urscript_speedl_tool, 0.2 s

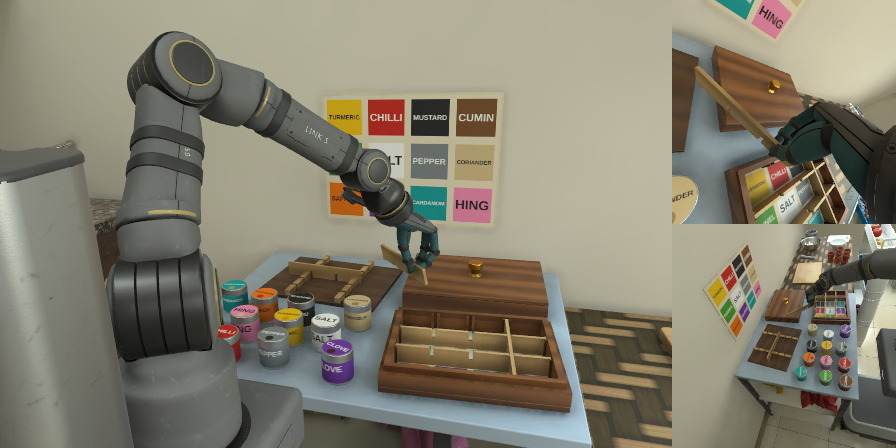R 128 358 868, -1 100 3, 91 -1 41, 0, tips 13 31 105, 17 44 103, 4 43 101. Base. Camera 478, -1 30 95, 100 3 0

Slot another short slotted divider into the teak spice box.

speedl(in_tool([-0.230, -0.004, -0.004, 0.03, 0.02, 0.75]), a=5)
rq_move(255)
set_thumb([0.000, 0.000, 0.000])
set_index([0.000, 0.000, 0.000])
set_middle([0.000, 0.000, 0.000])
set_base([0.000, 0.000, 0.00])
